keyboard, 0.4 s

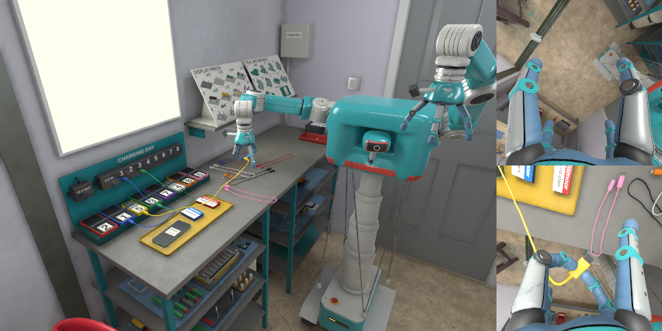R -20 513 1161, 1 100 0, 90 -1 44, 11, tips 0 -12 111, 80 0 120, 0 12 111, -76 0 121. L 472 254 735, -1 100 0, -83 -1 56, 126, tips 0 73 123, 73 0 123, 0 -73 123, -73 0 123. Base. Camera 741, -1 42 91, 100 2 0

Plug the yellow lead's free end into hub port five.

R> d1 w1 x11 L> d1 r1 w1 B 23 0 0.0
